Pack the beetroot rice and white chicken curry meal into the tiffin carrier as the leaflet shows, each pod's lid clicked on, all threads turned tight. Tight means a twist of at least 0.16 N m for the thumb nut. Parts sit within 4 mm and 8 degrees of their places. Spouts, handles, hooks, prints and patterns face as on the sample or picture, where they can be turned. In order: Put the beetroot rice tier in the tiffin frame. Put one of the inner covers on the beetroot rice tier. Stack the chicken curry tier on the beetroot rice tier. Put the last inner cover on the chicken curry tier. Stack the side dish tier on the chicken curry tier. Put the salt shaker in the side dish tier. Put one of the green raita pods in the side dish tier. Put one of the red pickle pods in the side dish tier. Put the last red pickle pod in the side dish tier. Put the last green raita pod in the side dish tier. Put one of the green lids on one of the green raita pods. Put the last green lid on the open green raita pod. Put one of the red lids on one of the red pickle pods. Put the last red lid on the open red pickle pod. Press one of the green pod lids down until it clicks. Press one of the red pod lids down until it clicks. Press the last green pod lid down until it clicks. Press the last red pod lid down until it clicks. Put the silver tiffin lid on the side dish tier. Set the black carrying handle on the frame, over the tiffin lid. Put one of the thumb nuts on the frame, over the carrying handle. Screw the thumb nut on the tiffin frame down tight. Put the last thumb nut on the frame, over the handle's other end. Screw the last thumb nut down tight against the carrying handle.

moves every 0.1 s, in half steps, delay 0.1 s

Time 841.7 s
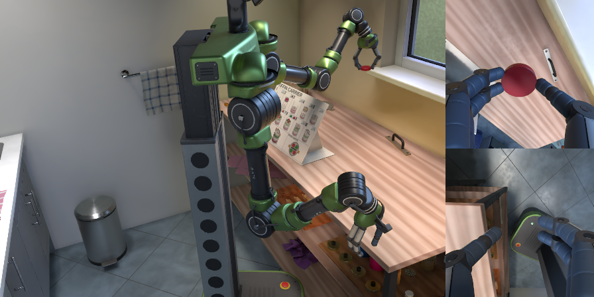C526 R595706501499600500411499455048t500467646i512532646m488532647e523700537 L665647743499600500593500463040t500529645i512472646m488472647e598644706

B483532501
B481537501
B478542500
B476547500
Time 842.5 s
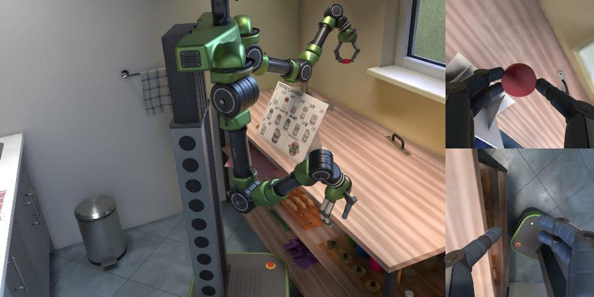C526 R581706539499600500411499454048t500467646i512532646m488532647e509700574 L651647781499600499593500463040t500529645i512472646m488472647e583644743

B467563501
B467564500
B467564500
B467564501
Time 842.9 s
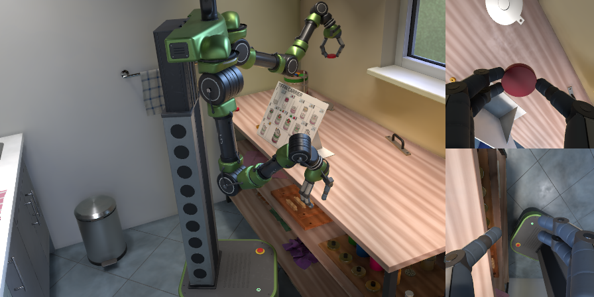C526 R572706564500600500411499454048t500467646i512532646m488532647e499700602 L641647806500600499593500463040t500529645i512472646m488472647e572644772

B468562501
B469561501
B470559501
B471556501
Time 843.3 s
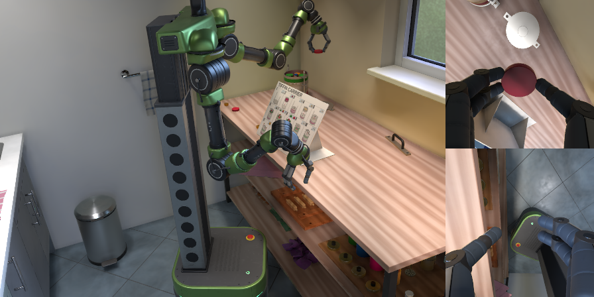C526 R561706593500600499411499454048t500467646i512532646m488532647e488700631 L630647836500600499593500463040t500529645i512472646m488472647e561644801

B472552500
B475549500
B477544500
B480538501
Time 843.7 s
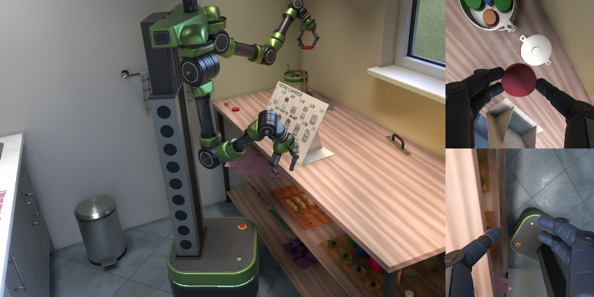C526 R550706621500600499411499454048t500467646i512532646m488532647e479700656 L619647864500600499593500464040t500529645i512472646m488472647e552644825

B483533501
B486527500
B489521500
B493515500
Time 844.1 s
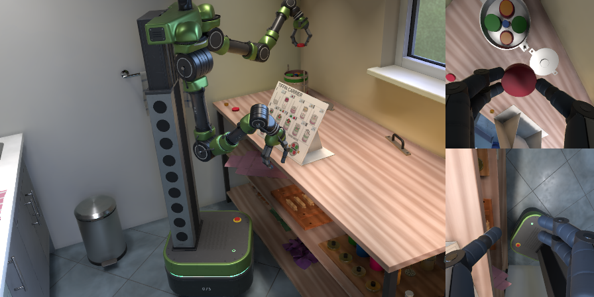C526 R544706637500600499411499454048t500467646i512532646m488532647e473700671 L612647880500600499593500464040t500529645i512472646m488472647e545644841

B496508500
hold
hold
hold
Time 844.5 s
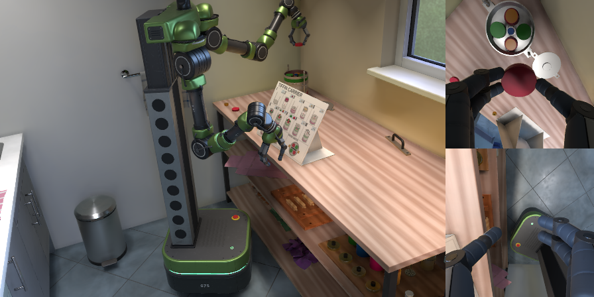C526 R543706641500600499411499454048t500467646i512532646m488532647e471700675 L611647884500600499593500464040t500529645i512472646m488472647e544644845

hold
hold
hold
hold
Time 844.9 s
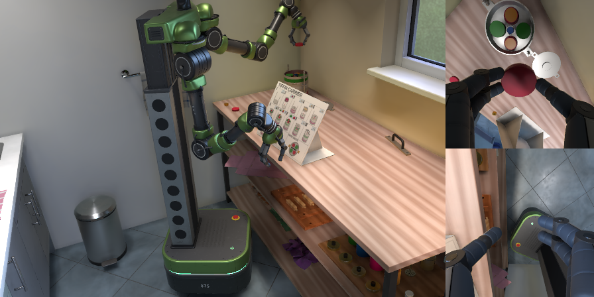C526 R543706641500600500411499454048t500467646i512532646m488532647e471700675 L611647884499600499593500464040t500529645i512472646m488472647e544644845

hold
hold
L494522501
L491550508
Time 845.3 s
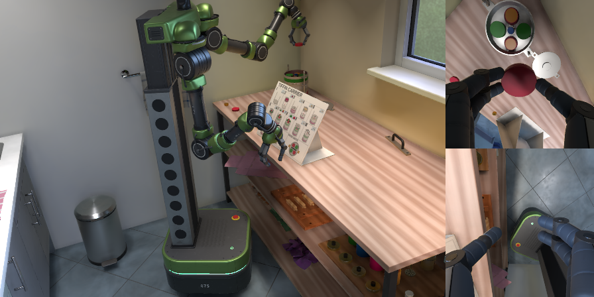C526 R543706641500600500411499454048t500467646i512532646m488532647e471700675 L611647884500600499593500464040t500529645i512472646m488472647e544644845

L486588513500502500500
L483612516
L481628516502504500500
L481632516
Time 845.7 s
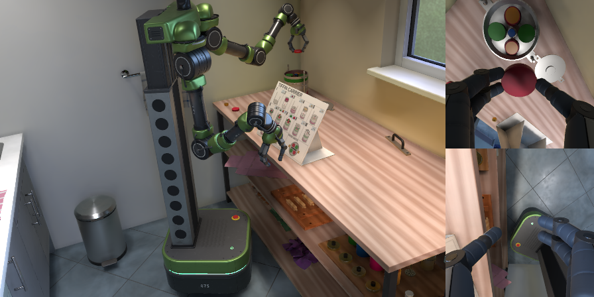C526 R543706641500600500411499454048t500467646i512532646m488532647e471700675 L609660886499600499593500463040t500529645i512472646m488472647e540652844

L481632518
L481626518502502498500
L484606513
L489578506
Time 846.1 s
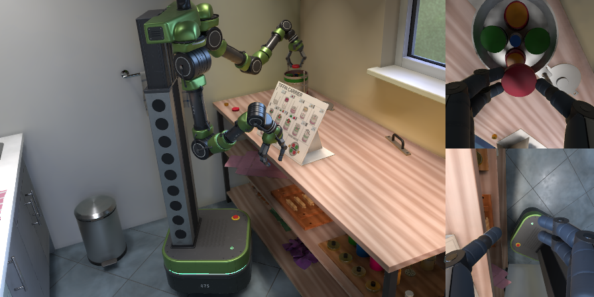C526 R543706641500600500411499454048t500467646i512532646m488532647e471700675 L606684890500600500592500462040t500529645i512472646m488472647e533662841

L494544501
hold
hold
hold
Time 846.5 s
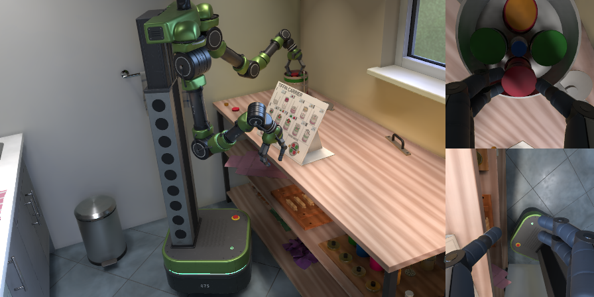C526 R543706641500600500411499454048t500467646i512532646m488532647e471700675 L605695891500600500592500461040t500529645i512472646m488472647e531666839

L496500499500502500500
L496504499
L496512499
L498516498
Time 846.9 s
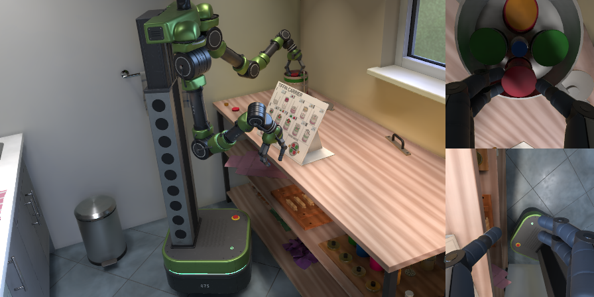C526 R543706641500600500411499454048t500467646i512532646m488532647e471700675 L605696891500600500592500460040t500529645i512472646m488472647e530666839

L498516498
L498514498
hold
hold
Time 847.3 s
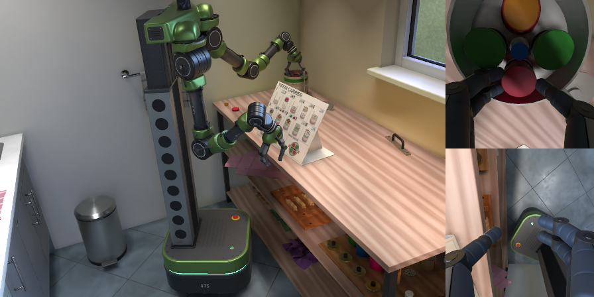C526 R543706641500600500411499454048t500467646i512532646m488532647e471700675 L605699891500600500592500460040t500529645i512472646m488472647e530667839

hold
Lt500492498i500506499m500507498
L497498496502498502500t500497500i500502500m500502500
Lt500501500i500499500m500499500
L498496498t500502500i500498500m500498500
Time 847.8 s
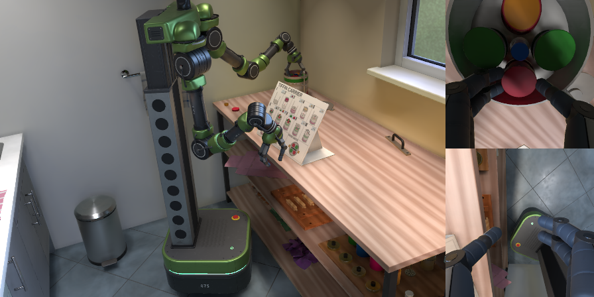C526 R543706641500600500411499454048t500467646i512532646m488532647e471700675 L605699891500600501592500460041t500529645i512471647m488472647e530667839

L498486498t500502500i500497500m500497500
L495474497i500498500m500498500
L485456495500498498500t500501500
L468448490500492498500m500499500
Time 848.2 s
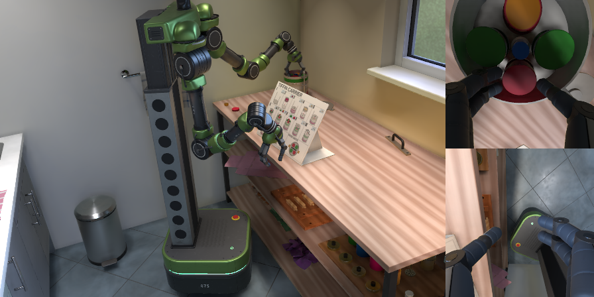C526 R543706641500600500411499454048t500467646i512532646m488532647e471700675 L605698891499600501592501461046t500532645i512469647m488469647e530667839

L435456482500484500500t500501500
L407474471498478500500
L383492465498472500500
L372504461498470500500
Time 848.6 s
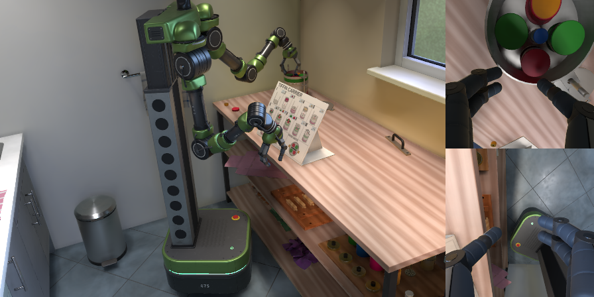C526 R543706641499600500411499454048t500467646i512532646m488532647e471700675 L595691888500600501595500469047t500533645i512469647m488468647e525673837

L368516462498468500500
L368522460498468502500
L370526460498470502500
L370530462500470502500
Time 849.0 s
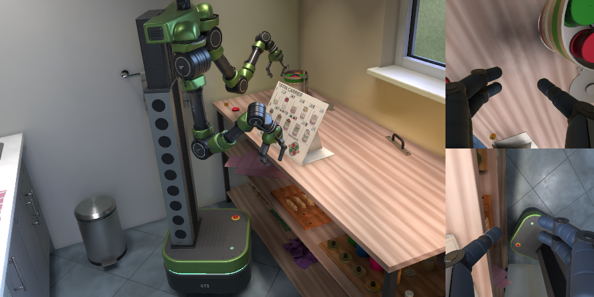C526 R543706641500600500411499454048t500467646i512532646m488532647e471700675 L573693881500600500599500487047t500533645i512468647m488468647e511686828

L370532462500470500500
L370534462498468500500
L370536462498468502500
L373540463498468502500
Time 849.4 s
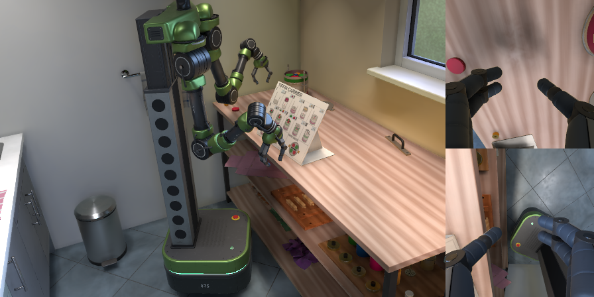C526 R543706641500600500411499454048t500467646i512532646m488532647e471700675 L550698875501600500600499506047t500533645i512468647m488468647e496695815

L375544463500470502500
L377546465500470500500
L379552464500470500500
L388556467498470500500
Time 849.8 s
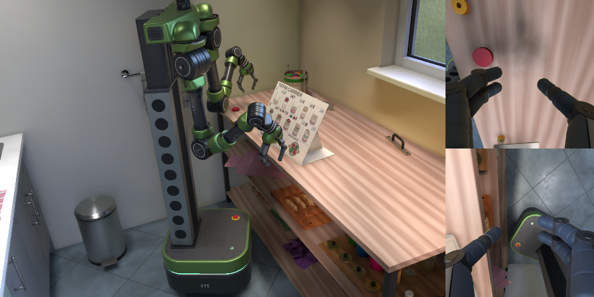C526 R543706641500600500411499454048t500467646i512532646m488532647e471700675 L527706868501600500597499525047t500533645i512468647m488468647e483700798

L409552473498474502500
L435544482500482502500
L466528490500490502500
hold
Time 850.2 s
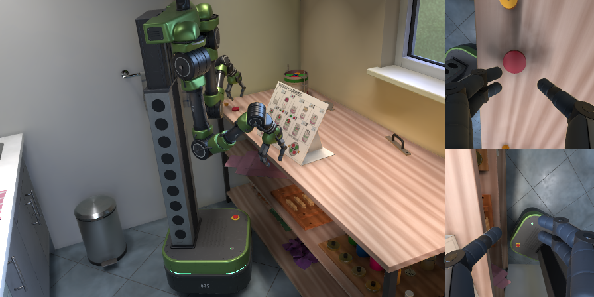C526 R543706641500600500411499454048t500467646i512532646m488532647e471700675 L510715863501600499591500541047t500533645i512468647m488468647e478700782

hold
L498500500
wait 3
L498500500
L498502502
hold
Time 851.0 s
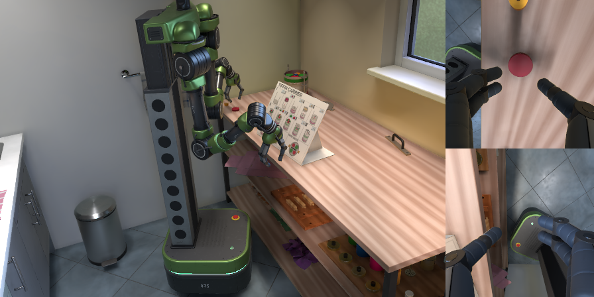C526 R543706641500600500411499454048t500467646i512532646m488532647e471700675 L508717862500600499591500542047t500533645i512468647m488468647e478700780

hold
hold
L500518500t500504500i500496500m500496500
L500540500
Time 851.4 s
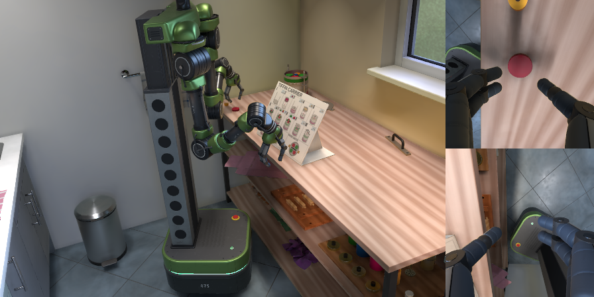C526 R543706641500600500411499454048t500467646i512532646m488532647e471700675 L508718863500600499591500542047t500533645i512468647m488468647e478700780

L500564500502498500500
L500572502
L500562500
L498540500
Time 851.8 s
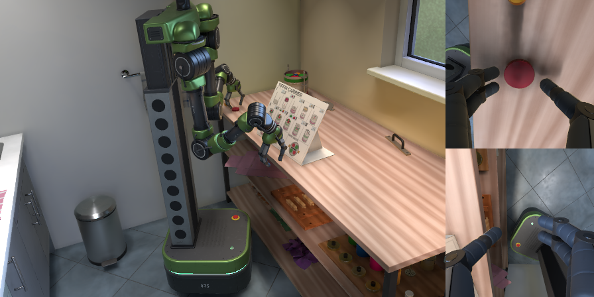C526 R543706641500600500411499454048t500467646i512532646m488532647e471700675 L509729863500600500590500543054t500536645i512465647m488465647e477699776

L498518500
L498506500
hold
hold
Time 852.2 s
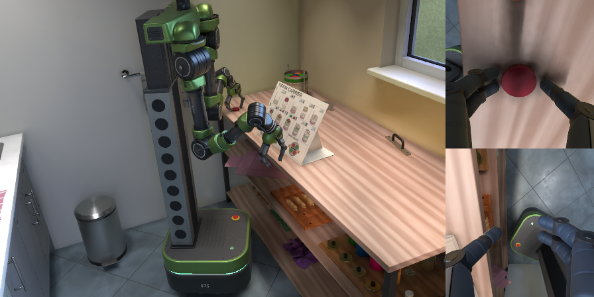C526 R543706641500600500411499454048t500467646i512532646m488532647e471700675 L509732863500600500590500543055t500536645i512465647m488465647e477699774

hold
Lt500495500i500505500m500505500
L498500500500502498500
Lt500495500i500505500m500505500
Lt500495500i500505500m500505500
Lt500495500i500505500m500505500
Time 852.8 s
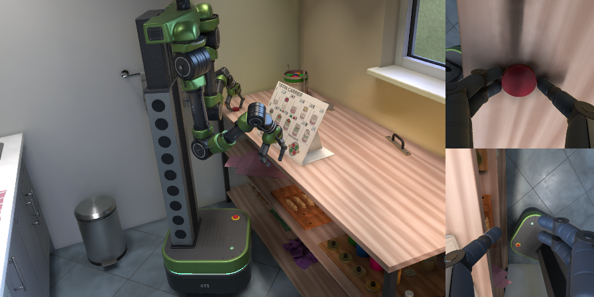C526 R543706641500600500411499454048t500467646i512532646m488532647e471700675 L509732863501600500591499542046t500532645i512469647m488469647e477699774

Lt500498500i500505500m500505500
Lt500498499i500502499m500502499
L500498500t500493499i500505499m500505499
L500490500t500489497i500507498m500507498
L502478502t500488497i500508498m500508498
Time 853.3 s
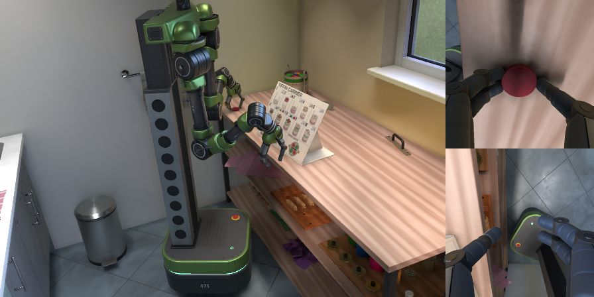C526 R543706641500600500411499454048t500467646i512532646m488532647e471700675 L509732863501600500591499542041t500530645i512471647m488471647e477699774

L509458506500502500500i500509498m500509498
L520442510500506500500
L545430522500512500500
L567426532500516500500
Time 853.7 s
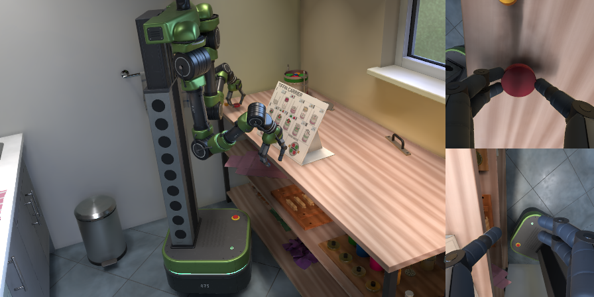C526 R543706641500600500411499454048t500467646i512532646m488532647e471700675 L511724864501600500591499540040t500528645i512472647m488471647e477700777

L587426540498520500500
L598430546498522500500
L607434549500522500500
L609438550500522498500
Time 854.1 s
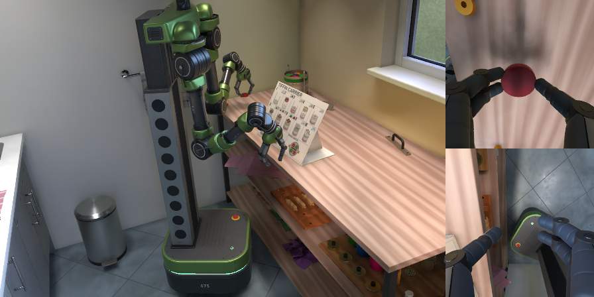C526 R543706641500600500411499454048t500467646i512532646m488532647e471700675 L527712872500600500596500529040t500528645i512471647m488471647e482700795

L611440550500524498500
L611442550500524498500
L613446550500524498500
L614448551502522498500
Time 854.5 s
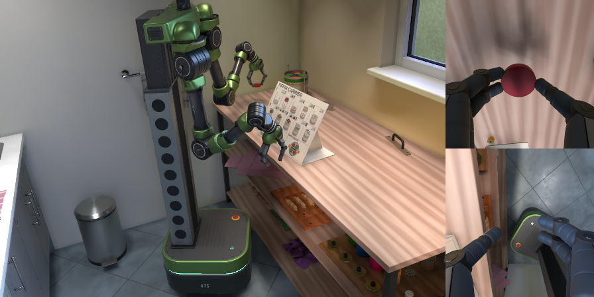C526 R543706641500600500411499454048t500467646i512532646m488532647e471700675 L548701881500600499599500515040t500528645i512471647m488471647e494695815

L614450551502522498500
L614452551502522498500
L616456551500522500500
L616460553500522500500
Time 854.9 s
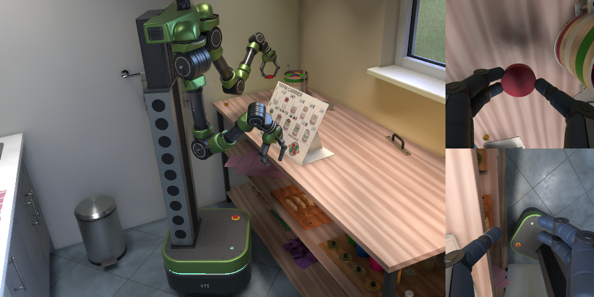C526 R543706641500600500411499454048t500467646i512532646m488532647e471700675 L569693890500600499600500501040t500528645i512471647m488471647e508686830

L618466553502522498500
L618470553502524498500
L618480553502524498500
L618492553502522498500
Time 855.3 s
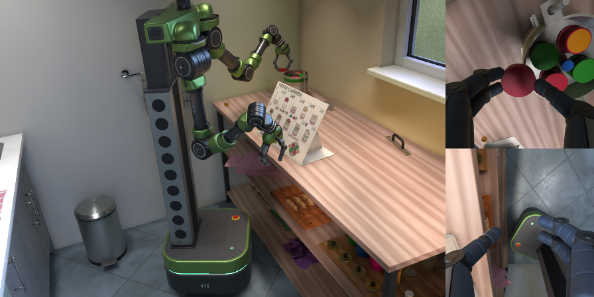C526 R543706641500600500411499454048t500467646i512532646m488532647e471700675 L590687900499600499599500486040t500528645i512471647m488471647e522671842

L607514547502520498500
L589534540502520498500
L558544528502514498500
L531540514502510498500
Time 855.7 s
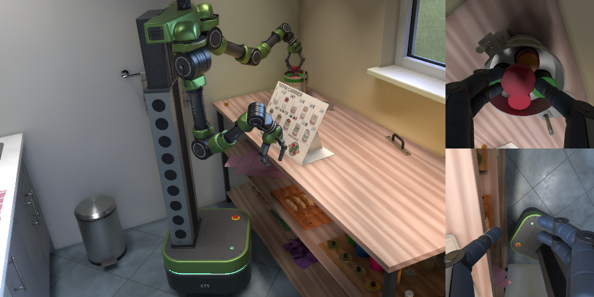C526 R543706641500600500411499454048t500467646i512532646m488532647e471700675 L609691909499600499596500473040t500528645i512471647m488471647e534651850

L509526504
hold
L498502498
hold
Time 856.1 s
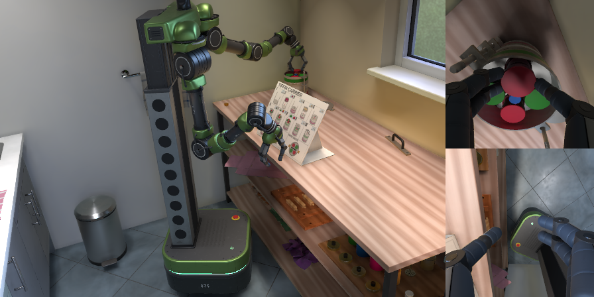C526 R543706641500600500411499454048t500467646i512532646m488532647e471700675 L612695910500600499596500470040t500528645i512471647m488471647e537645852

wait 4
L497496496
hold
hold
hold
L496500499
L496504499502500498500
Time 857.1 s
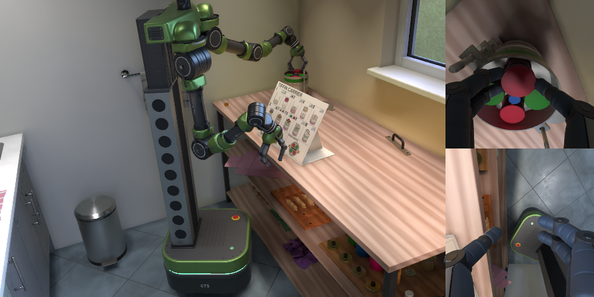C526 R543706641500600500411499454048t500467646i512532646m488532647e471700675 L612695910500600499596500471040t500528645i512471647m488471647e537645851

L496510499
L496516499
L498516498502500500500
L498514498
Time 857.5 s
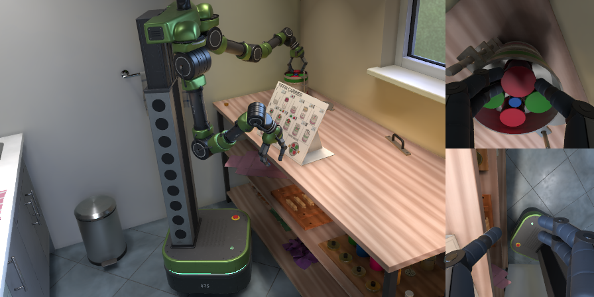C526 R543706641500600500411499454048t500467646i512532646m488532647e471700675 L612697910501600500596499471040t500528645i512471647m488471647e536647851

hold
hold
L497498496
hold
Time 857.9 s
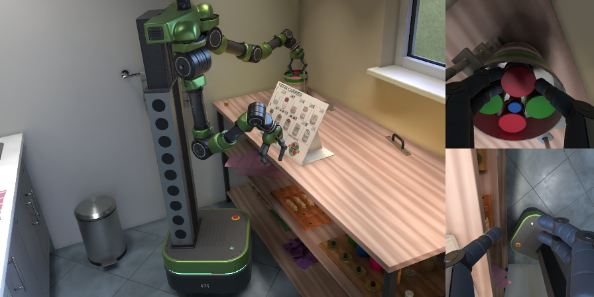C526 R543706641500600500411499454048t500467646i512532646m488532647e471700675 L612699910501600501596499470040t500528645i512471647m488471647e536647851

hold
hold
Lt500492498i500507498m500507498
Lt500497500i500502500m500502500
Lt500501500i500499500m500499500
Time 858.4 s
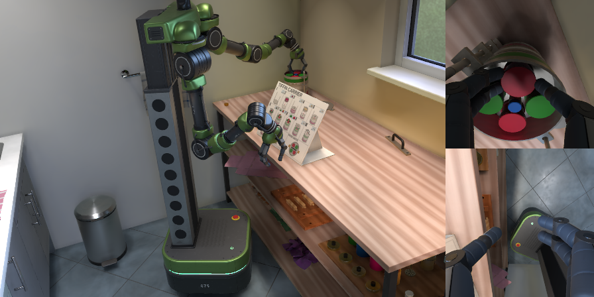C526 R543706641500600500411499454048t500467646i512532646m488532647e471700675 L612699910501600501596499471040t500528645i512471647m488471647e536648851

L498494498t500502500i500498500m500498500
L498482498t500502500i500497500m500497500
L497466496500498500500i500498500m500498500
L495450483500484500500
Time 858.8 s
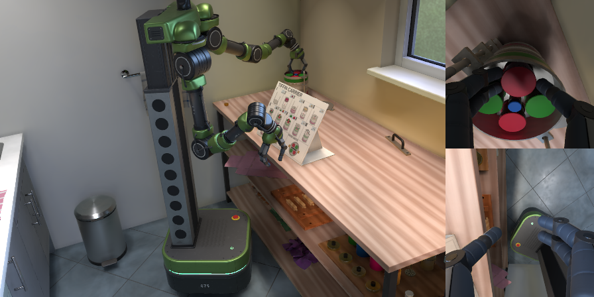C526 R543706641500600500411499454048t500467646i512532646m488532647e471700675 L612699910501600501596499471045t500531645i512469647m488469647e536647851

L493442465500466500500t500501500
L489450443500450500500t500502500
L488462429498440500500
L488482429498442500500
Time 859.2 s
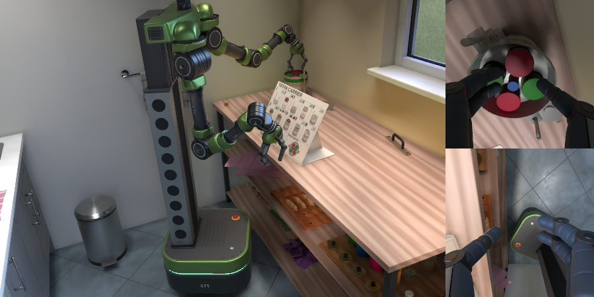C526 R543706641500600500411499454048t500467646i512532646m488532647e471700675 L611690905501600501599499487047t500532645i512468647m488468647e535655846

L491496441498450500500
L493502463498470500500
hold
hold
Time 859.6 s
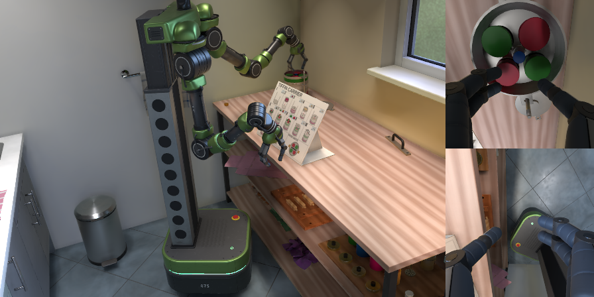C526 R543706641499600500411499454048t500467646i512532646m488532647e471700675 L610688894501600500598499518048t500533645i512468647m488468647e533666837

hold
hold
Lt500491500i500509500m500509500
Lt500481500i500519500m500519500
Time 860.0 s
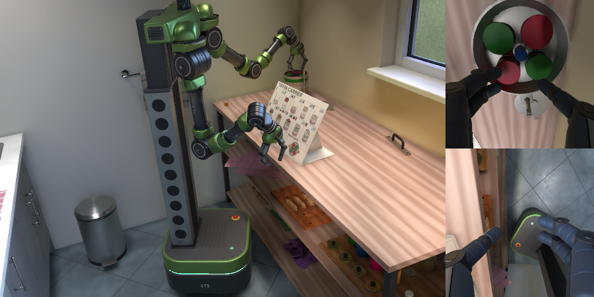C526 R543706641500600500411499454048t500467646i512532646m488532647e471700675 L610688894501600499598500519047t500533645i512468647m488468647e533666837

hold
Lt500489500
hold
hold
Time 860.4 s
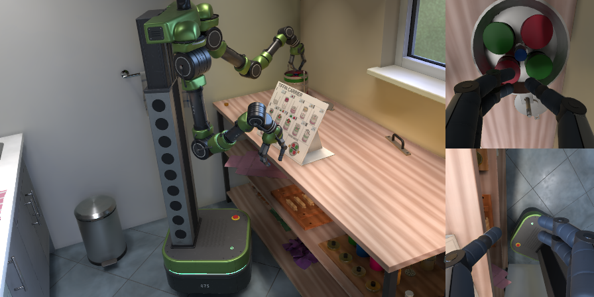C526 R543706641500600500411499454048t500467646i512532646m488532647e471700675 L610688894501600499598500519013t500515645i512485647m488485647e533666837

hold
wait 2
L532516510502500502500
L561534521
L556542518
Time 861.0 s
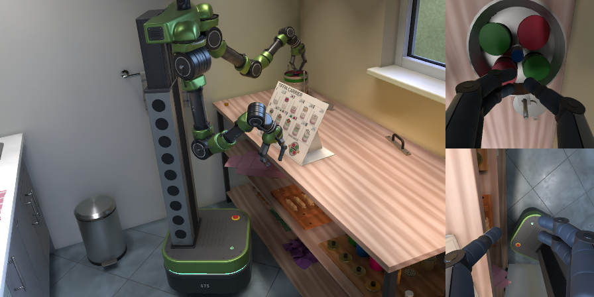C526 R543706641500600500411499454048t500467646i512532646m488532647e471700675 L613690895500600500598500519010t500514645i512487647m488487647e534665837

L528540509
L506538501
L498538498
L496540499
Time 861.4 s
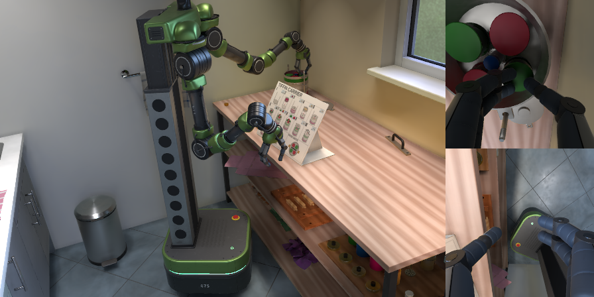C526 R543706641500600500411499454048t500467646i512532646m488532647e471700675 L619697897500600500598500519010t500514645i512487647m488487647e537660838

L496550499
L498552498i500499501
Lt500499501i500498502m500499502
Lm500498503
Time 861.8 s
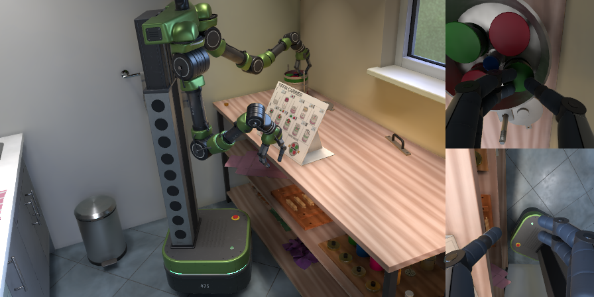C526 R542706640500600500411500454048t500467646i512532646m488532647e471700675 L618698897502600502598498519010t500514645i512488646m488487646e537660838

Lt500499502i500497503
Li500497504m500498504
L496548499
L496530499
L496508499
L498490498
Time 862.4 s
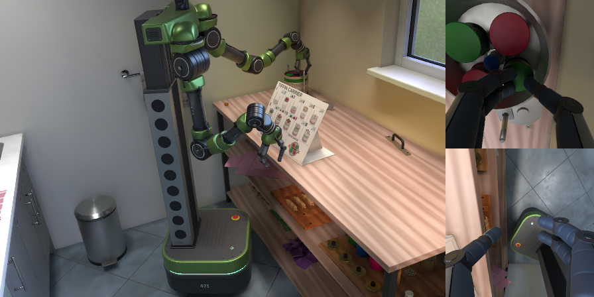C526 R542706640500600500411500454048t500467646i512532646m488532647e471700675 L618697897501600502598499519009t500514647i512488648m488488648e538660839

L494474503t500500498i500498498m500498498
L484468523t500501497i500497496m500497496
L470466546t500501498i500500496m500500496
L463482564t500501500i500500499m500500499
